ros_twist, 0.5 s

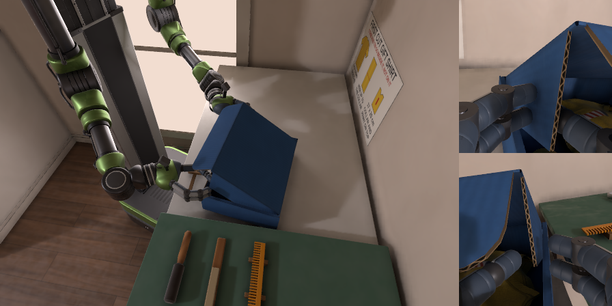R 519 -254 131, 97 24 -10, 24 -97 -3, 22, tips 0 -21 145, 12 19 147, -12 19 146. L 501 38 130, 99 -14 -8, -13 -99 6, 0, tips 0 9 144, 12 -7 145, -12 -9 146. Base. Camera 773 -562 730, -33 56 -76, 87 49 -2

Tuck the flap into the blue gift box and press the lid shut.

right_twist: {linear: {x: -0.047, y: -0.018, z: 0.006}, angular: {x: -0.11, y: 0.01, z: 0.04}}
right_gripper: {position: 0.025}
right_thumb: {thumb_x: 0.000, thumb_y: -0.002, thumb_z: 0.000}
right_index: {index_x: 0.000, index_y: 0.000, index_z: 0.000}
right_middle: {middle_x: 0.000, middle_y: 0.000, middle_z: 0.000}
left_twist: {linear: {x: -0.001, y: 0.000, z: 0.000}, angular: {x: 0.00, y: 0.00, z: 0.00}}
left_gripper: {position: 0.000}
left_thumb: {thumb_x: 0.000, thumb_y: 0.000, thumb_z: 0.000}
left_index: {index_x: 0.000, index_y: 0.000, index_z: 0.000}
left_middle: {middle_x: 0.000, middle_y: 0.000, middle_z: 0.000}
cmd_vel: {linear: {x: 0.000, y: 0.000}, angular: {z: 0.000}}
